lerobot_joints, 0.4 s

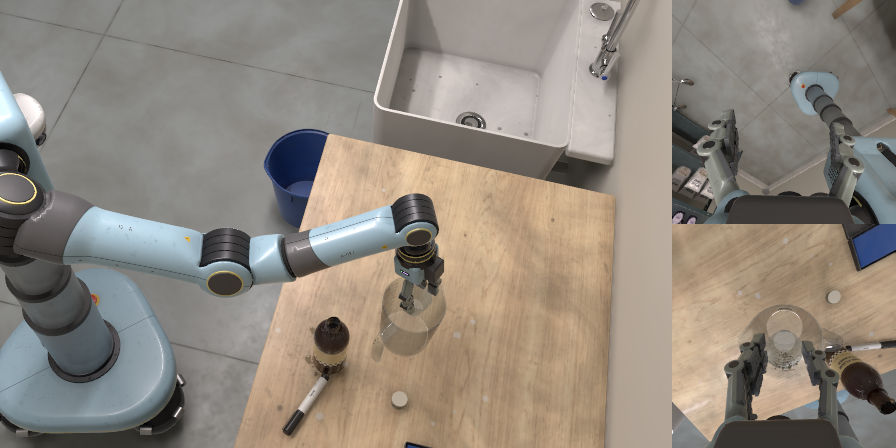R joints 62 33 48 8 -104 44, 586 -599 1053, 7 -19 -98, -94 -34 0, 46. L joints 18 147 130 -33 73 -159, 268 331 1287, 0 0 -100, 0 -100 0, 104. Torso joints 497. Camera 80 -999 2307, 31 41 -85, 85 -53 5
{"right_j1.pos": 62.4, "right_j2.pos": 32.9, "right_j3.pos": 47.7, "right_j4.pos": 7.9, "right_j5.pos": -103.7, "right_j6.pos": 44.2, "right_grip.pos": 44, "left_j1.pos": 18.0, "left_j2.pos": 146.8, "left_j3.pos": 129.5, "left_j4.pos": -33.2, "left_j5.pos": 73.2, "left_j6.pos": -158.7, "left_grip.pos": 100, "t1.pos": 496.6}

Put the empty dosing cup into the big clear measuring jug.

{"right_j1.pos": 60.6, "right_j2.pos": 32.4, "right_j3.pos": 39.3, "right_j4.pos": 9.7, "right_j5.pos": -95.3, "right_j6.pos": 44.0, "right_grip.pos": 40, "left_j1.pos": 18.0, "left_j2.pos": 146.8, "left_j3.pos": 129.5, "left_j4.pos": -33.2, "left_j5.pos": 73.2, "left_j6.pos": -158.7, "left_grip.pos": 100, "t1.pos": 496.6}
